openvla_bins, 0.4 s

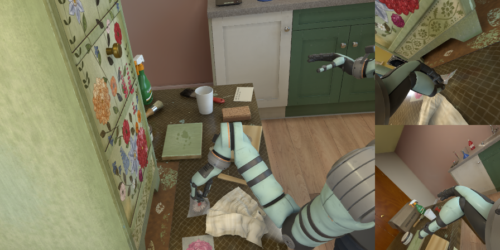R 407 -194 1062, -98 15 14, 4 -55 84, 81, tips 13 -10 103, 18 89 104, 3 90 105. L 45 204 962, 10 82 56, 87 -34 36, 0, tips 14 -35 103, 18 -46 104, 4 -48 104. Camera 1517, -12 -82 -56

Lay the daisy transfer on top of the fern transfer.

128 128 128 128 128 128 255 128 128 128 128 128 128 128 128 128 128 84 111 128 128 128 0 128 128 128 128 128 128 128 128 128
